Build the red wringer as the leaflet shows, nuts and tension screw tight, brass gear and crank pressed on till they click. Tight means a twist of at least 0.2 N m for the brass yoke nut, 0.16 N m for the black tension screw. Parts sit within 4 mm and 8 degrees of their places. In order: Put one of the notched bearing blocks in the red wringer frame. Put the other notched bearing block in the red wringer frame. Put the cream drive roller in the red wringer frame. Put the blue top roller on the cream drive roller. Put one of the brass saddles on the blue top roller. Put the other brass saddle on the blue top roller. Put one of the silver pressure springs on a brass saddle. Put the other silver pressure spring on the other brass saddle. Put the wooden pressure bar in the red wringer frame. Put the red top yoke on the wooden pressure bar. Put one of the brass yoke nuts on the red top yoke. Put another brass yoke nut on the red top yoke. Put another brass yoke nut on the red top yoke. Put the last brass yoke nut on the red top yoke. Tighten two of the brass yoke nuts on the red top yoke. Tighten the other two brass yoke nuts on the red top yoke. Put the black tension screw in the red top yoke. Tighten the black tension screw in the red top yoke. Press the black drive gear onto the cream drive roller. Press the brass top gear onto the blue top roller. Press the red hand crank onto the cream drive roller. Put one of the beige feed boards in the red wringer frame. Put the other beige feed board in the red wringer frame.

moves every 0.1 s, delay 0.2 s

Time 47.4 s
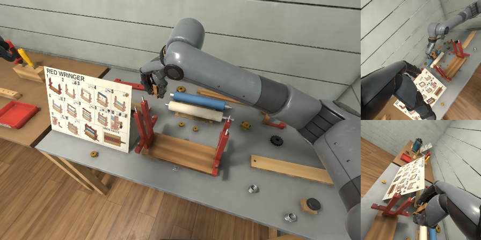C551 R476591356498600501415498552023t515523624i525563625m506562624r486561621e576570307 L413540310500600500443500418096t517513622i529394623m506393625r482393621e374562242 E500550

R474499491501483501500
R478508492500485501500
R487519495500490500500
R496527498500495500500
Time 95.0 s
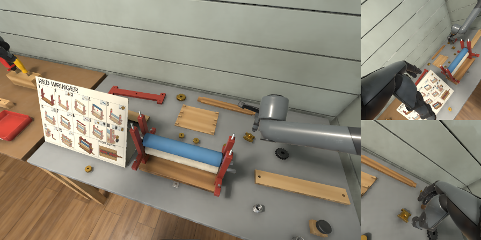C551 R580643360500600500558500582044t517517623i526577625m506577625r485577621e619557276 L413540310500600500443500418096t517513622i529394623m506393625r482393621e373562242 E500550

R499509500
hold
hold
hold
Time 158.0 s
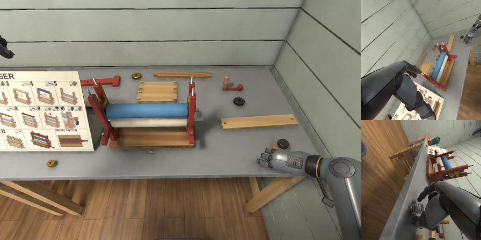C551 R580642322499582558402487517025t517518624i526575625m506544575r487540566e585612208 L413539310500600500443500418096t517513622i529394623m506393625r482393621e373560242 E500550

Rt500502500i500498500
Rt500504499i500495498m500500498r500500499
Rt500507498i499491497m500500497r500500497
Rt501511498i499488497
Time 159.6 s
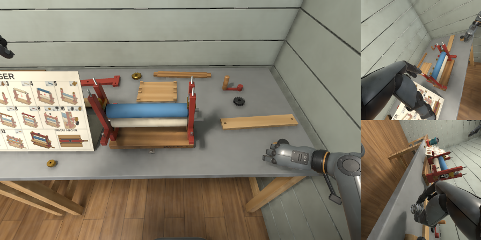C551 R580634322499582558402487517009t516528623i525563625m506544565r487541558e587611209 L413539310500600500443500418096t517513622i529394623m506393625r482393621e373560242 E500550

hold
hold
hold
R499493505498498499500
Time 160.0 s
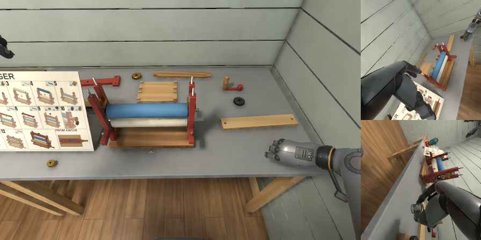C551 R580630322499582558402487517009t517528623i525563625m506545563r487542557e588612210 L413539310500600500443500418096t517513622i529394623m506393625r482393621e373560242 E500550

R498486511497496498500
R498479517496493498500
R497472523495490498500
R495465529494488497500
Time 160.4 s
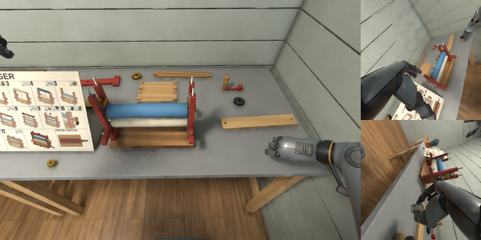C550 R579626325498584555401490513010t517528623i525563625m506545563r487542557e594611218 L413539310500600500443500418096t517513622i529394623m506393625r482393621e373560242 E500550

R494461532493486496500
R494457532492485495500
R493455530492485495500
R492454525492485495500e517462560
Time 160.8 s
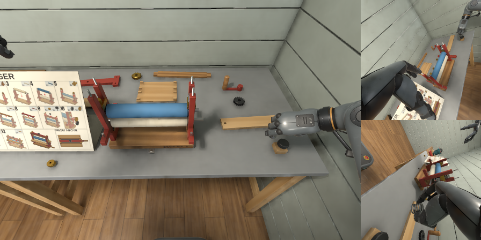C551 R577613336494588547400495497009t517528623i525563625m506545563r487542557e604606237 L413539310500600500443500418096t517513622i529394623m506393625r482393621e373560242 E500550

R492454519493484496500e520450550
R492454510493484496500e521442538
R492454502492485495500e516441530
R491454495492485495500e510443525
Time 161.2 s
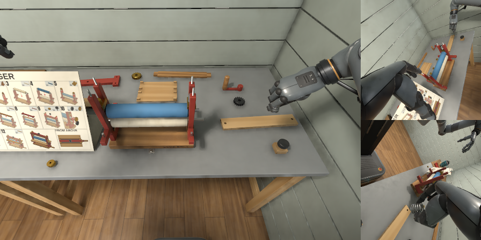C551 R574590347491594532405501470009t517528623i525563625m506545563r487542557e615582268 L413539310500600500443500418096t517513622i529394623m506393625r482393621e373560242 E500550

R490455488492485496500e506446519
R489456480492485496500e504450512
R489456475493485496500e501454509
R489457472493485496500e500456506
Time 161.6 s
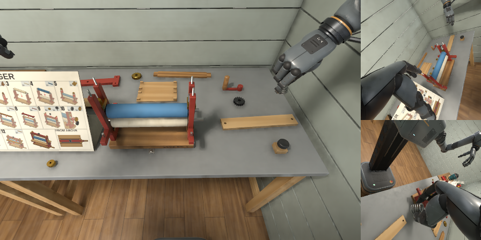C551 R570573344493598520413503451009t517528623i525563625m506545563r487542557e618563275 L413539310500600500443500418096t517513622i529394623m506393625r482393621e373560242 E500550

R489460472492485496500e497460504
R490466475493487496500e496461502
R491472480494490497500e496458496 L500500500
R494478485496493498500e496462494
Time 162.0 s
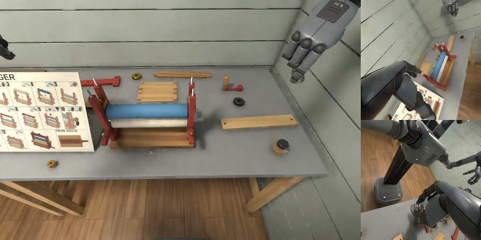C550 R565553330497600506428502430009t517528623i525563625m506545563r487542557e618540278 L413539310500600500443500418096t517513622i529394623m506393625r482393621e373561242 E500550

R496485489497495499500e497472493
R498493494e498485496
R500498499e499495499
hold
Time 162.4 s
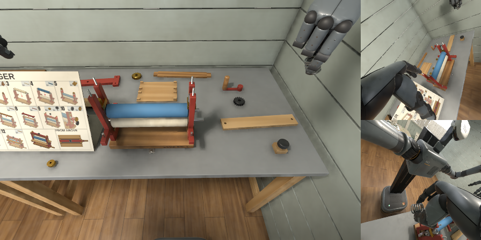C551 R563545324500600501435501424009t517528623i525563625m506545563r487542557e617528276 L413539310500600500443500418096t517513622i529394623m506393625r482393621e374560242 E500550

hold
R493501501501501501500
R484502503502503501500
R476503505502506501500
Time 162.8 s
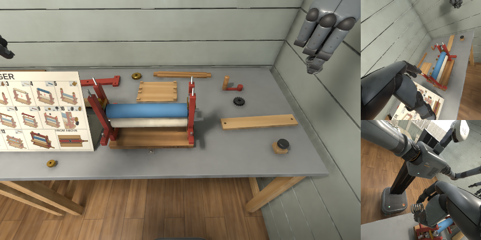C551 R563544324500600500436500423009t517528623i525563625m506545563r487542557e616527275 L413539310500600500443500418096t517513622i529394623m506393625r482393621e373560242 E500550

R469504507503508502500
R461505508505509504500
R456506509505510504500e493499510
R453506510505511504500
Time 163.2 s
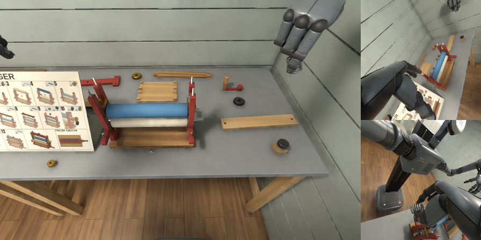C551 R551546327498600504428501430009t517528623i525563625m506545563r487542557e615528279 L413539310500600500443500418096t517513622i529394623m506393625r482393621e373560242 E500550

R451506511506511504500
R450506511507511505500
R450507510507512505500e489500514
R450507509506512505500e487497514
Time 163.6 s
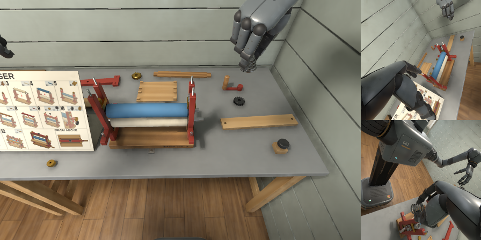C551 R532548331494599511419502441009t517528623i525563625m506545563r487542557e611527284 L413539310500600500443500418096t517513622i529394623m506393625r482393621e373560242 E500550

R450506510506512505500e485497515
R450506510506511505500e483497516
R450507510506511505500
R451507511507512504500
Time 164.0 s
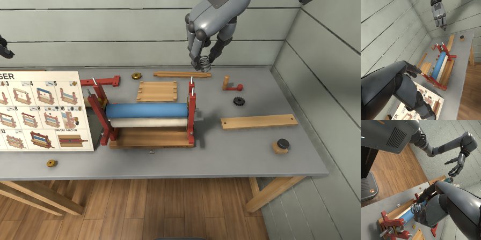C551 R508552336491597522409501458009t517528623i525563625m506545563r487542557e603526293 L413539310500600500443500418096t517513622i529394623m506393625r482393621e373560242 E500550

R451507510507512504500
R450506509506511505500
R449506510506511505500e471492515
R450507511507512505500t502509499i499490497r500501500
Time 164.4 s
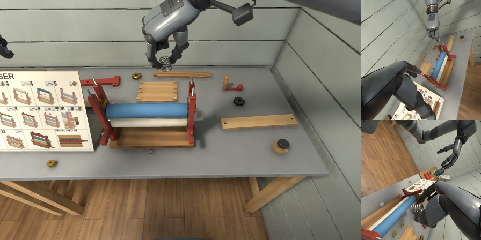C551 R489555340491595531404499473009t517528623i525563625m506545563r487542557e595525299 L413539310500600500443500418096t517513622i529394623m506393625r482393621e373560242 E500550

R450507510507512505500
R450507509507511505500
R450508510507511505500
R450510511506512505500
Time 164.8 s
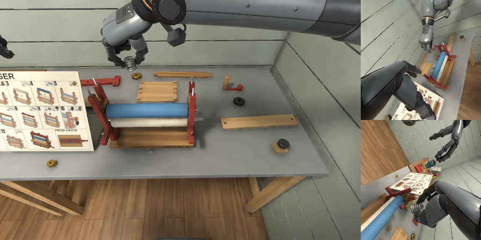C551 R467558345491591540401495490010t517528624i525563625m506545563r486542557e580523306 L413539310500600500443500418096t517513622i529394623m506393625r482393621e373560242 E500550

R451512510506512504500e454505509
R455518509506511504500e456510507
R461523508506510504500e462517505
R477528505505507503500e476520504
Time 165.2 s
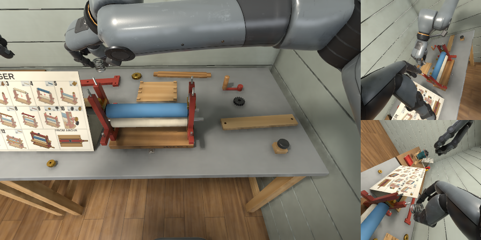C551 R442563350494587549401489509010t517528624i525563625m506545563r486543557e556525311 L413539310500600500443500418096t517513622i529394623m506393625r482393621e374560242 E500550

R491530502503504502500
R499525501502502502500
R501517500
R500509499
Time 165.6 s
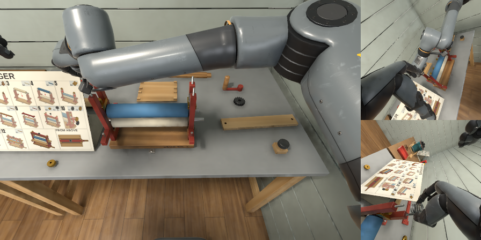C551 R434574352496584554403485517010t517528624i525563625m506545563r486543557e549531312 L413539310500600500443500418096t517513622i529394623m506393625r482393621e374560242 E500550

hold
R500500500
hold
hold
